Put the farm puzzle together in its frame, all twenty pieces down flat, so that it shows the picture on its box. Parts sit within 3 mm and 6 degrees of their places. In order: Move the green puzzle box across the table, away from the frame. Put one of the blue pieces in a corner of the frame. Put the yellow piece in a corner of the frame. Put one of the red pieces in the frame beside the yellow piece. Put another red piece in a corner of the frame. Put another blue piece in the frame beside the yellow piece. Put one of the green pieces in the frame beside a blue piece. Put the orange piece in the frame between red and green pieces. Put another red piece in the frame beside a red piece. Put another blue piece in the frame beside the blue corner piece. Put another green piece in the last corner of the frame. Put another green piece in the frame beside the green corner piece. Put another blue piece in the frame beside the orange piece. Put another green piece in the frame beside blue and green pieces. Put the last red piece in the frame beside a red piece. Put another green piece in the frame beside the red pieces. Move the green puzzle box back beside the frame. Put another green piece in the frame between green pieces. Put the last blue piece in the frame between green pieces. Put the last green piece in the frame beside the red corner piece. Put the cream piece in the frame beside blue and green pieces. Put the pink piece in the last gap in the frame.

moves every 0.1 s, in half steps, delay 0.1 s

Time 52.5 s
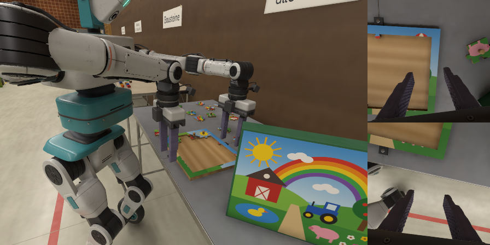C523 R489586377500600500549500413058e442503320 L549588409500600500560500420058e513524475

L548526590
L553530602
L556532607e501506568
L556532604
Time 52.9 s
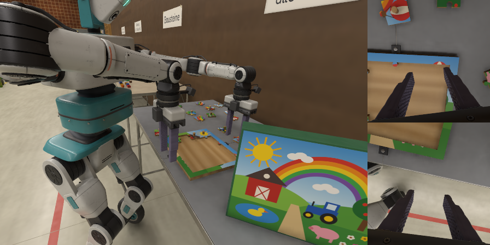C523 R489586377500600500549500413058e442503320 L560595431500600500560500420058e514527491

L552526597
L543524586
L537520567
L529514550
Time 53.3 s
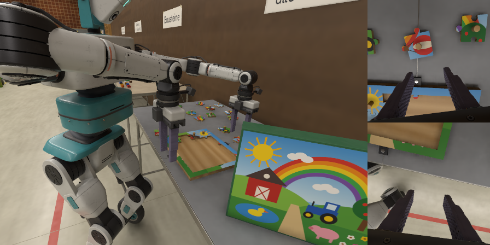C523 R489586377500600500549500413058e442503320 L570600450500600500560500420058e513529499

L519510534
L509506521
L504504510
hold
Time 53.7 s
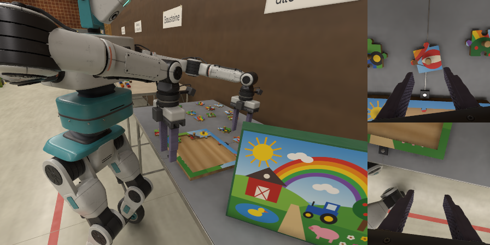C523 R489586377500600500549500413058e442503320 L573601456500600500560500420058e512529501

hold
hold
L508512503500500500467
L515526507
L517534509
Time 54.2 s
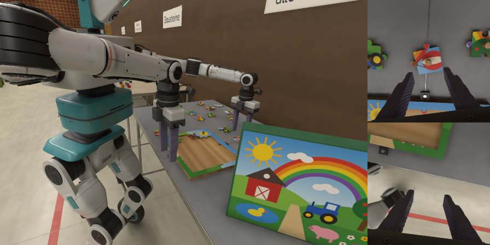C523 R488586377500600500549500413058e442503320 L574603457500600500560500420058e512530499

L514534509
L510530504
L506524503
L501516501
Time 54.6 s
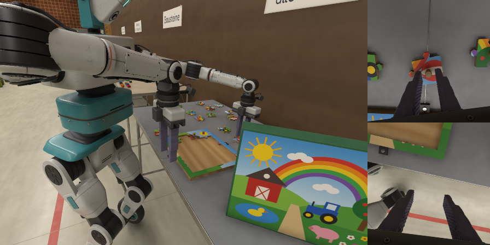C523 R489586377500600500549500413058e442503320 L577611458500600500560500420025e512533495

L500510500
hold
hold
L500500500500500500475
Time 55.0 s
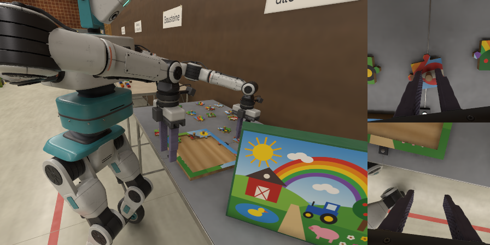C523 R489586377500600500549500413058e442503320 L577612458500600500560500420025e512534495

hold
hold
hold
hold
hold
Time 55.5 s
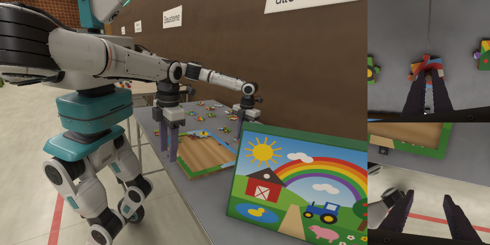C523 R489586377500600500549500413058e442503320 L577612458500600500560500420012e512534495

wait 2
L500480500
L500460497500498500500
L495452489500490500500e504472507
L486454477501478501500
